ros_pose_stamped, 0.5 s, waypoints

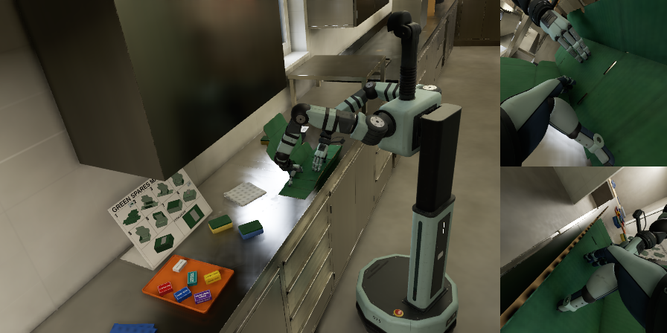R 441 142 912, 14 7 -99, -37 93 2, 81, tips 13 -11 103, 17 89 104, 3 91 105, -10 92 101. L 450 322 907, -1 -1 -100, -36 93 0, 81, tips 13 31 89, 18 -110 89, 4 -111 90, -10 -111 87. Base. Camera -848 1483 1975, 72 -50 -48, -62 -77 -14
right_pose: {position: {x: 0.4406, y: 0.1423, z: 0.9119}, orientation: {x: -0.186, y: 0.979, z: 0.023, w: 0.074}}
right_gripper: {position: 0.0806}
right_thumb: {thumb_x: 0.0133, thumb_y: -0.0115, thumb_z: 0.1026}
right_index: {index_x: 0.0174, index_y: 0.0891, index_z: 0.1041}
right_middle: {middle_x: 0.0034, middle_y: 0.0910, middle_z: 0.1046}
right_ring: {ring_x: -0.0103, ring_y: 0.0918, ring_z: 0.1015}
left_pose: {position: {x: 0.4504, y: 0.3221, z: 0.9068}, orientation: {x: 0.184, y: -0.983, z: 0.002, w: 0.005}}
left_gripper: {position: 0.0806}
left_thumb: {thumb_x: 0.0127, thumb_y: 0.0308, thumb_z: 0.0887}
left_index: {index_x: 0.0180, index_y: -0.1099, index_z: 0.0892}
left_middle: {middle_x: 0.0037, middle_y: -0.1107, middle_z: 0.0904}
left_ring: {ring_x: -0.0098, ring_y: -0.1106, ring_z: 0.0871}
base: {forward: 0.0000, left: 0.0000, turn_left: 0.000}

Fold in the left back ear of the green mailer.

right_pose: {position: {x: 0.4392, y: 0.1392, z: 0.9019}, orientation: {x: -0.187, y: 0.980, z: 0.020, w: 0.068}}
right_gripper: {position: 0.0760}
right_thumb: {thumb_x: 0.0163, thumb_y: -0.0028, thumb_z: 0.1048}
right_index: {index_x: 0.0174, index_y: 0.0935, index_z: 0.1013}
right_middle: {middle_x: 0.0052, middle_y: 0.0841, middle_z: 0.1065}
right_ring: {ring_x: -0.0104, ring_y: 0.0922, ring_z: 0.1012}
left_pose: {position: {x: 0.4292, y: 0.3478, z: 0.9169}, orientation: {x: 0.185, y: -0.983, z: 0.002, w: 0.005}}
left_thumb: {thumb_x: 0.0121, thumb_y: 0.0312, thumb_z: 0.0891}
left_index: {index_x: 0.0181, index_y: -0.1101, index_z: 0.0891}
left_middle: {middle_x: 0.0033, middle_y: -0.1104, middle_z: 0.0909}
left_ring: {ring_x: -0.0102, ring_y: -0.1112, ring_z: 0.0868}
base: {forward: 0.0000, left: -0.0001, turn_left: 0.000}
